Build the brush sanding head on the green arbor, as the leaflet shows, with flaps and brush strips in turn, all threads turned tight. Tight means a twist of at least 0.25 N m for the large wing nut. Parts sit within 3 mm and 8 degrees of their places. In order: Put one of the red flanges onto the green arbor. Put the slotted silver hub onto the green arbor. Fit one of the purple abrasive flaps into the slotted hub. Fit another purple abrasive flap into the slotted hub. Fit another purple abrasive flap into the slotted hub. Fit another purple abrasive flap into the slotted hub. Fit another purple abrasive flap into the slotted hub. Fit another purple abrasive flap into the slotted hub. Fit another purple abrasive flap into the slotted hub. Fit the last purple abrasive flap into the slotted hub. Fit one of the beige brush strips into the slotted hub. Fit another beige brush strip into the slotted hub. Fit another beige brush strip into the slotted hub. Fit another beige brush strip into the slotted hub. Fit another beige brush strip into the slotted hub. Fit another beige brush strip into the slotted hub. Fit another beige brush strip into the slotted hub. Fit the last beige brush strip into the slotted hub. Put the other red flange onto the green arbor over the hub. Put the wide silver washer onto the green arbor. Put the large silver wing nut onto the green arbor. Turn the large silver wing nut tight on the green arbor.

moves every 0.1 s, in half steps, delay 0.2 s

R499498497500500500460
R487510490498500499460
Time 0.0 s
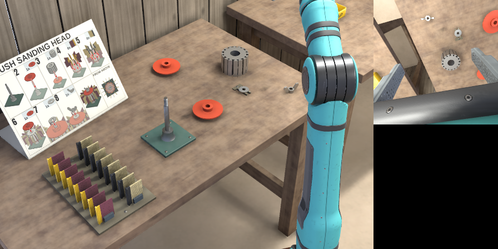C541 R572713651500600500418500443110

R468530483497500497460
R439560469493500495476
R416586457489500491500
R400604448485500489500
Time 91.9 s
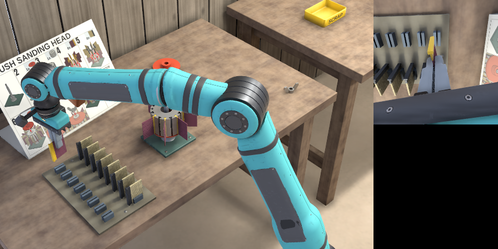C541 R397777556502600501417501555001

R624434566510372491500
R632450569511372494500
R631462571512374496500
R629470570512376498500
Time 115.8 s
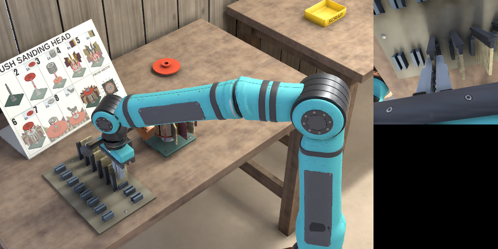C541 R441795536500600500435500576003

R505438504
R518404518502506501500
R536382539506512500500
R558374565509516499500
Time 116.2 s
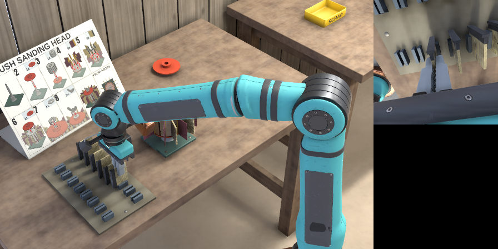C541 R441789537500600500435500576003

R575380585512518498500
R587390598512520496500
R594398608513522495500
R599408612513522495500
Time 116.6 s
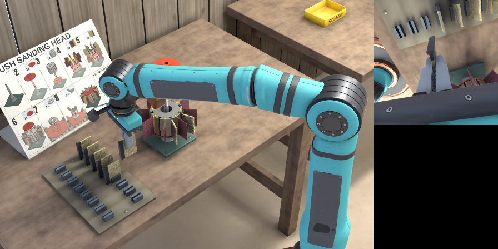C541 R450769547501600504442497582003

R602416615513520495500
R607428619513520495500
R610440623511520494500
R611464625512520492500
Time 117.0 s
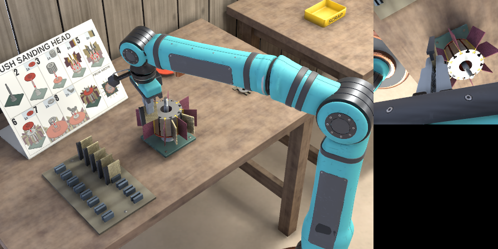C541 R466754565504599510453493588003

R608492622512520492500
R591532600511518494500
R567562573509516495500
R541572543506510496500
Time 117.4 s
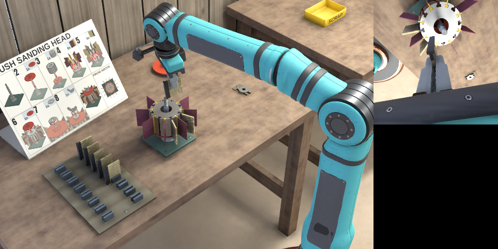C541 R484749586509598516463489592003

R520562519
R507538505
hold
R501504498
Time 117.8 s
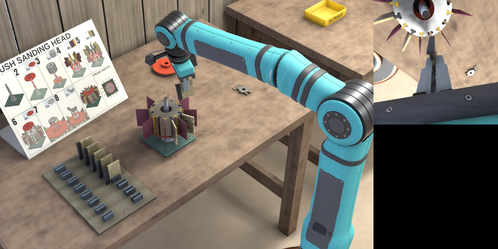C541 R491760593512598518468487594003

hold
hold
R500510500
R500520500500498500500
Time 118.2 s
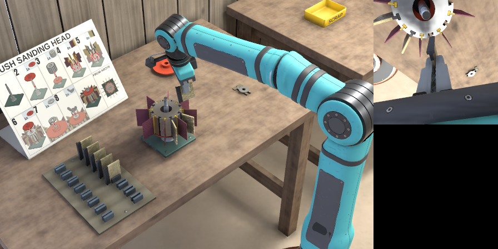C541 R491761593512598518468486594003

R499522497
R500514496494498504500
R502510501485500511500
R506512507474500515500
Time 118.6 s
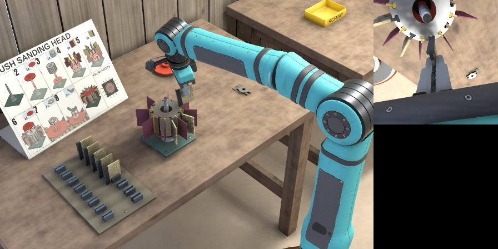C541 R490764593512598518467487593003

R505512509475500514500
R503508503485500509500
hold
hold
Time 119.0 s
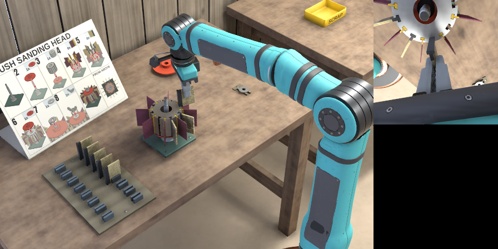C541 R491766594505600507467495594003

hold
hold
R502516501493500506500
R506538502490502509500
R506564502488502508500
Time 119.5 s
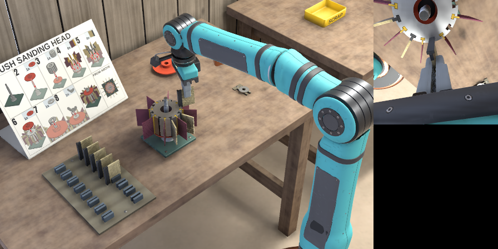C541 R491766594504600506468496595003

R504578500494502504500
R503568499
R503552497
R503528499
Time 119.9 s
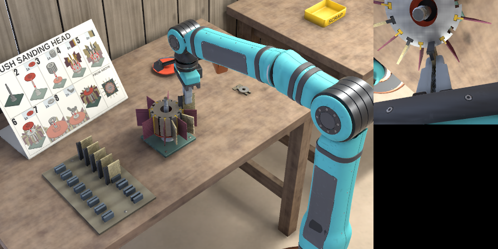C541 R492775595500600500468500595003

R503514499500500500510
R503504499
hold
hold
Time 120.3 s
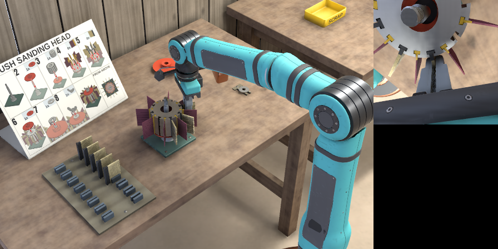C541 R492782595500600500469500595011

hold
hold
R501462498
R497428497
R483390482500494500500
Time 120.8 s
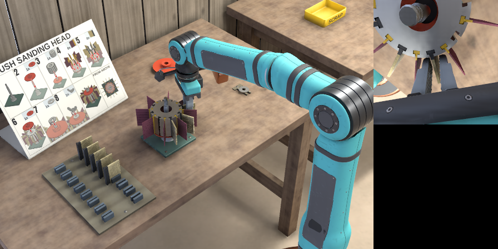C541 R492783595500600500469500595013

R463382463500488500500
R429404432500482500500
R399440404500478500505
R377482385498476499500
